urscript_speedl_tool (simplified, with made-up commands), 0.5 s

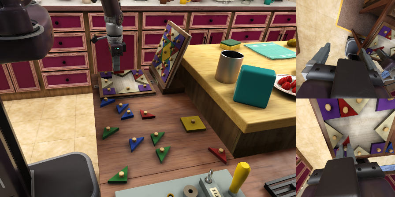R -128 435 905, 1 100 -1, 30 -1 -96, 12. L -174 306 1135, 1 100 0, 42 0 -91, 94. Base. Camera 502, 3 55 83, 100 -5 0

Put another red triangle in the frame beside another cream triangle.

right: speedl(in_tool([-0.004, -0.019, 0.004, 0.01, -0.01, 0.00]), a=5)
right: rq_move(255)
left: speedl(in_tool([0.000, 0.001, 0.000, 0.00, 0.00, 0.00]), a=5)
left: rq_move(0)
set_base([0.000, 0.000, 0.000])
